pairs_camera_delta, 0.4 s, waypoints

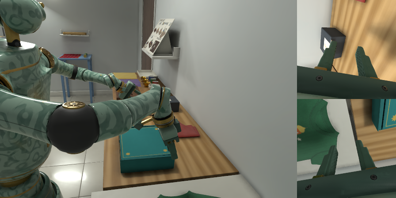R 82 182 676, 25 88 40, -17 -36 91, 37. L -51 -1 1192, 78 49 38, -59 78 21, 38. Base. Camera 572, 4 -93 -37

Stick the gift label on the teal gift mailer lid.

R: position x=-7 y=+10 z=-30 rotation rx=-0.8 ry=-0.8 rz=+3.1 grip=-4 | L: position x=+12 y=-5 z=+42 rotation rx=+1.8 ry=+3.2 rz=-7.4 grip=-3 | base forward=+0 left=+0 turn_left=+0.0
